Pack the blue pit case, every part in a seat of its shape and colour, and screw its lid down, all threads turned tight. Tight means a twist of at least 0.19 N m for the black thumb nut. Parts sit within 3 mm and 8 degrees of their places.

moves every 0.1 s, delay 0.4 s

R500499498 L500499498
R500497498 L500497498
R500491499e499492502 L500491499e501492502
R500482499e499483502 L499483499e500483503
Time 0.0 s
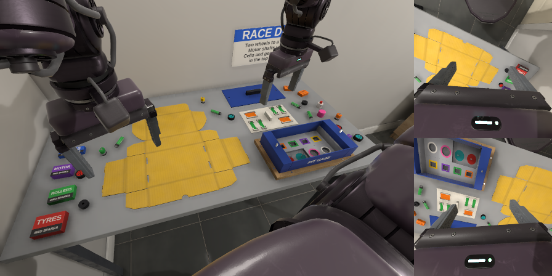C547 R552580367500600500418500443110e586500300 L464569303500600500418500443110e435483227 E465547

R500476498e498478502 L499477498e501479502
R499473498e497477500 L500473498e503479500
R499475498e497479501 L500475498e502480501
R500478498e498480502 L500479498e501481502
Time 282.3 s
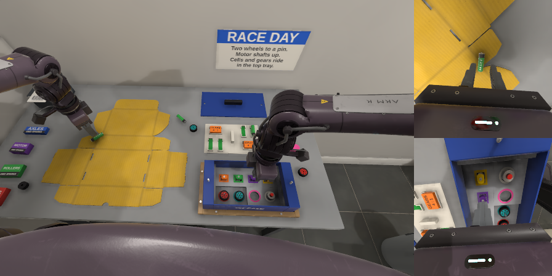C557 R541642308500600500496500400000e606544287 L393645353500600500431500572029e385543287 E507557

hold
hold
hold
hold
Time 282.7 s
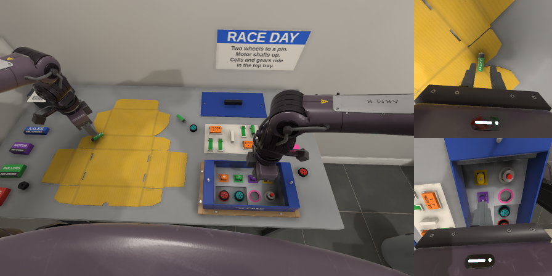C557 R541642308500600500496500400000e606544287 L393645353500600500431500572029e385543287 E507557

hold
hold
hold
hold
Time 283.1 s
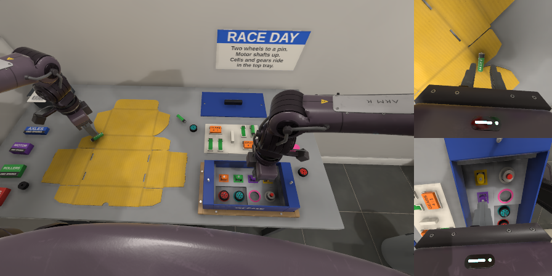C557 R541642308500600500496500400000e606544287 L393645353500600500431500572029e385543287 E507557

hold
hold
hold
hold
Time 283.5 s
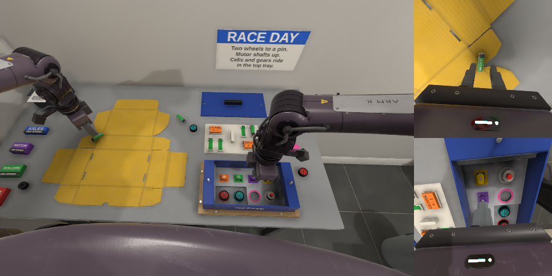C557 R541642308500600500496500400000e606544287 L393645353500600500431500572029e385543287 E507557

hold
hold
hold
hold
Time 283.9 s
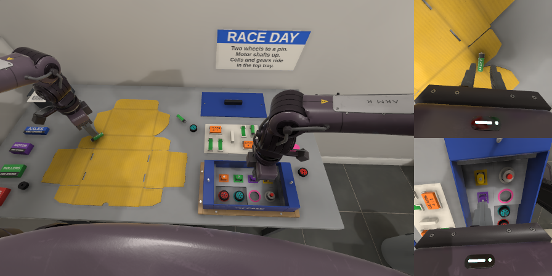C557 R541642308500600500496500400000e606544287 L393645353500600500431500572029e385543287 E507557

hold
hold
hold
hold
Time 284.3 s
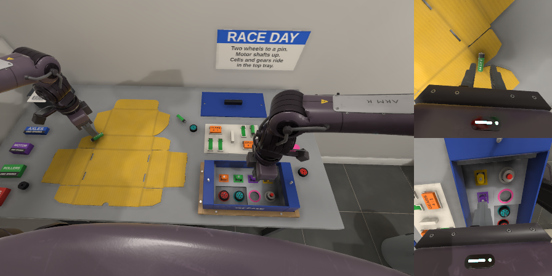C557 R541642308500600500496500400000e606544287 L393645353500600500431500572029e385543287 E507557

hold
hold
hold
hold
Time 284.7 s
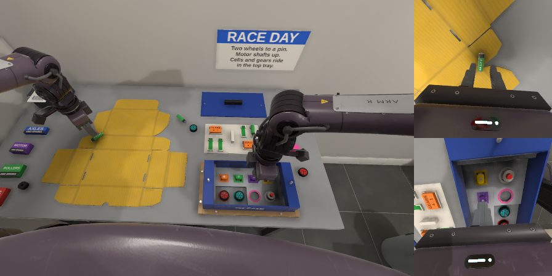C557 R541642308500600500496500400000e606544287 L393645353500600500431500572029e385543287 E507557

hold
hold
hold
hold
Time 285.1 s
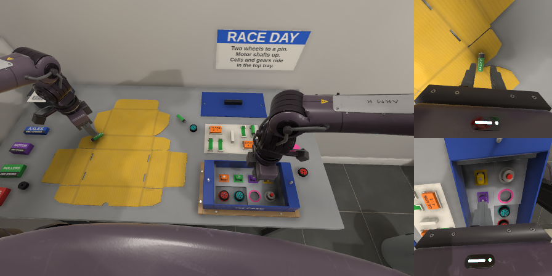C557 R541642308500600500496500400000e606544287 L393645353500600500431500572029e385543287 E507557

hold
hold
hold
hold
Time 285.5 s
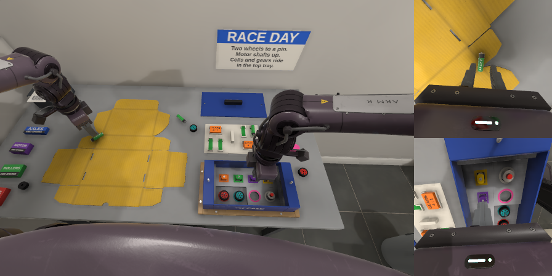C557 R541642308500600500496500400000e606544287 L393645353500600500431500572029e385543287 E507557

hold
hold
hold
hold
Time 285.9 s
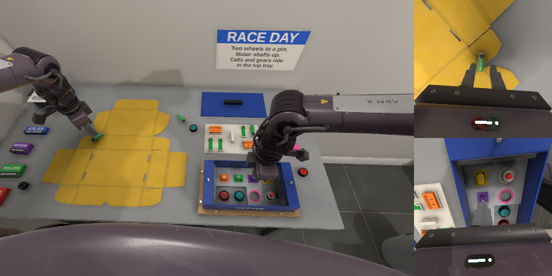C557 R541642308500600500496500400000e606544287 L393645353500600500431500572029e385543287 E507557

hold
hold
hold
hold
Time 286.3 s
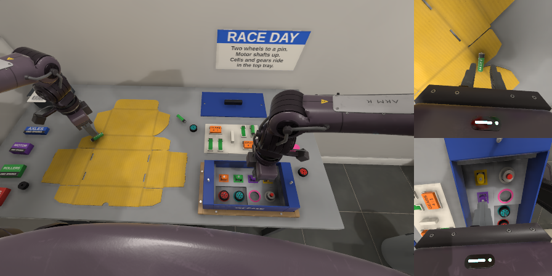C557 R541642308500600500496500400000e606544287 L393645353500600500431500572029e385543287 E507557

hold
hold
hold
hold
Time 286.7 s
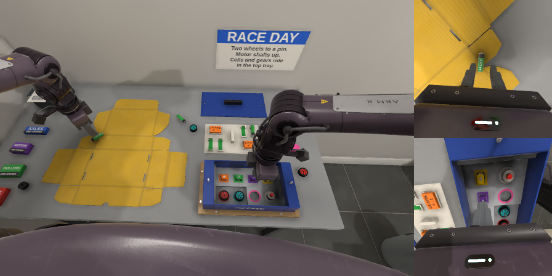C557 R541642308500600500496500400000e606544287 L393645353500600500431500572029e385543287 E507557

hold
hold
hold
hold
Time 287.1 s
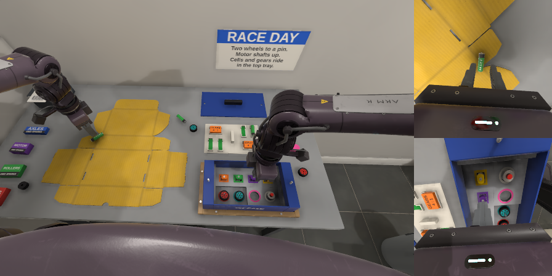C557 R541642308500600500496500400000e606544287 L393645353500600500431500572029e385543287 E507557

hold
hold
hold
hold
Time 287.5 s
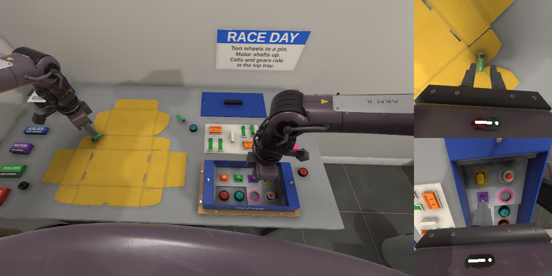C557 R541642308500600500496500400000e606544287 L393645353500600500431500572029e385543287 E507557

hold
hold
hold
hold
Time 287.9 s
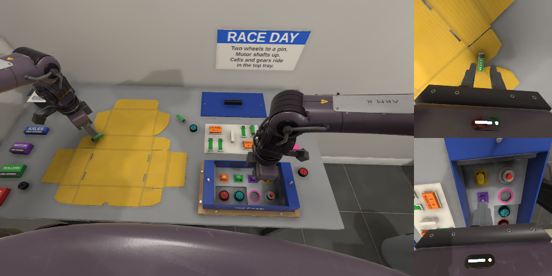C557 R541642308500600500496500400000e606544287 L393645353500600500431500572029e385543287 E507557

hold
hold
hold
hold
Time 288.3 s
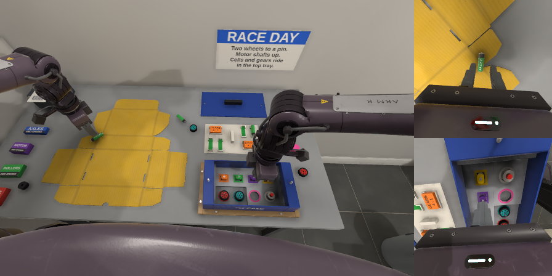C557 R541642308500600500496500400000e606544287 L393645353500600500431500572029e385543287 E507557

hold
hold
hold
hold
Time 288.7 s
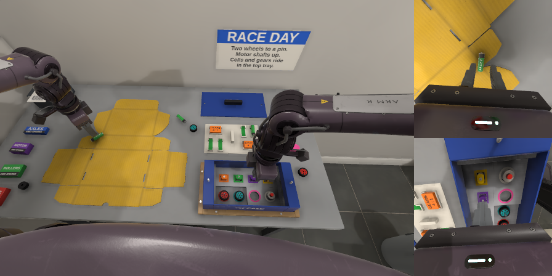C557 R541642308500600500496500400000e606544287 L393645353500600500431500572029e385543287 E507557

hold
hold
hold
hold
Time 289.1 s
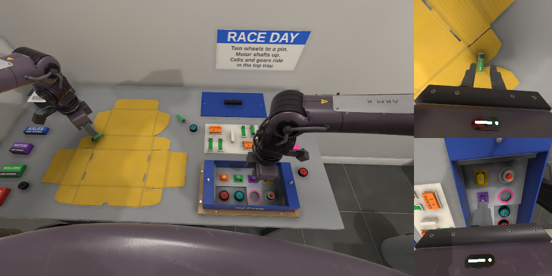C557 R541642308500600500496500400000e606544287 L393645353500600500431500572029e385543287 E507557

hold
hold
hold
hold
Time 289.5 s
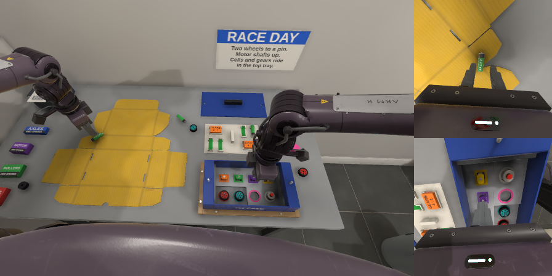C557 R541642308500600500496500400000e606544287 L393645353500600500431500572029e385543287 E507557

hold
hold
hold
hold
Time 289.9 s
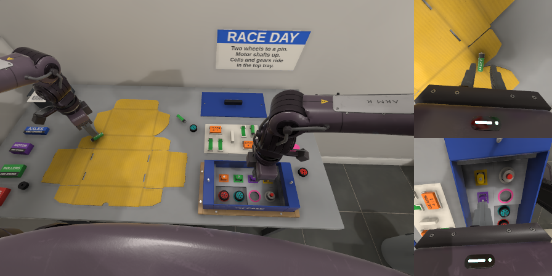C557 R541642308500600500496500400000e606544287 L393645353500600500431500572029e385543287 E507557

hold
hold
hold
hold
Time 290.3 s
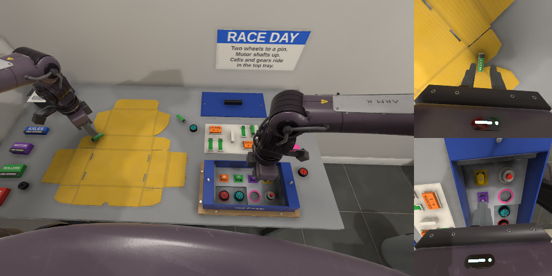C557 R541642308500600500496500400000e606544287 L393645353500600500431500572029e385543287 E507557

hold
hold
hold
hold
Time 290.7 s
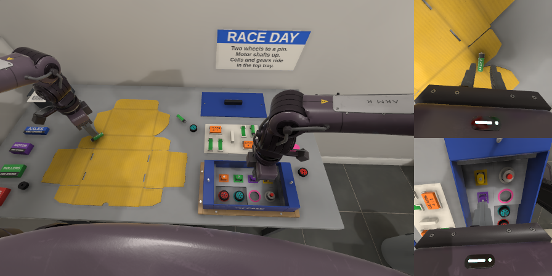C557 R541642308500600500496500400000e606544287 L393645353500600500431500572029e385543287 E507557

hold
hold
hold
hold
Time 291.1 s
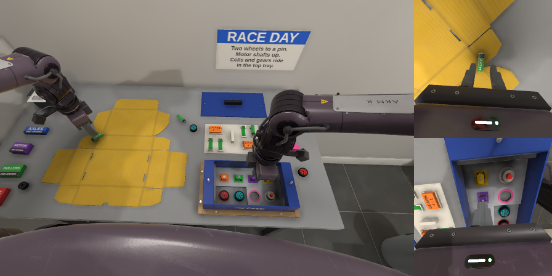C557 R541642308500600500496500400000e606544287 L393645353500600500431500572029e385543287 E507557

hold
hold
hold
hold
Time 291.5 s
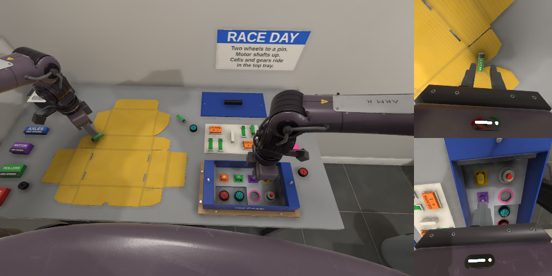C557 R541642308500600500496500400000e606544287 L393645353500600500431500572029e385543287 E507557

hold
hold
hold
hold
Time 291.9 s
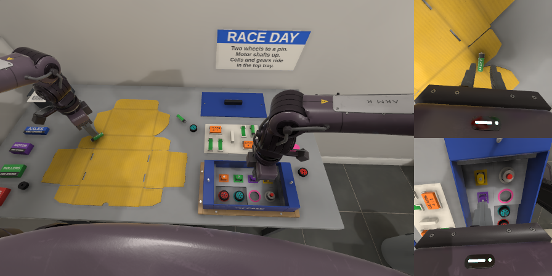C557 R541642308500600500496500400000e606544287 L393645353500600500431500572029e385543287 E507557

hold
hold
hold
hold
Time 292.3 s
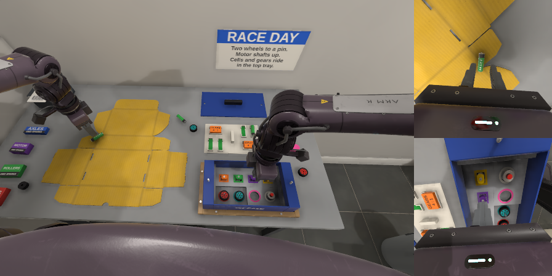C557 R541642308500600500496500400000e606544287 L393645353500600500431500572029e385543287 E507557

hold
hold
hold
hold
